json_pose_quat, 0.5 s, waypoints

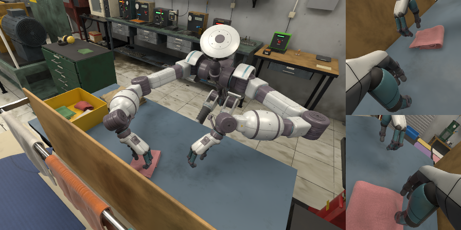R 919 15 78, 0 2 -100, -6 100 2, 45, tips 22 25 154, 30 91 154, 5 91 154. L 733 236 78, -1 0 -100, -94 34 1, 39, tips 22 -28 153, 30 -88 155, 5 -88 155. Base. Camera 1312 462 825, -65 -45 -61, -60 80 5
{"right": {"position": [0.919, 0.015, 0.078], "rotation": [0.001, -0.031, 0.999, 0.009], "gripper": 0.045, "thumb": [0.022, 0.025, 0.154], "index": [0.030, 0.091, 0.154], "middle": [0.005, 0.091, 0.154]}, "left": {"position": [0.733, 0.236, 0.078], "rotation": [0.003, 0.575, -0.818, -0.001], "gripper": 0.039, "thumb": [0.022, -0.028, 0.153], "index": [0.030, -0.088, 0.155], "middle": [0.005, -0.088, 0.155]}, "base": [0.000, 0.000, 0.000]}

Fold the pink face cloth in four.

{"right": {"position": [0.918, 0.020, 0.049], "rotation": [-0.001, -0.187, 0.982, 0.015], "gripper": 0.046, "index": [0.030, 0.090, 0.155]}, "left": {"gripper": 0.038, "thumb": [0.021, -0.029, 0.153]}}
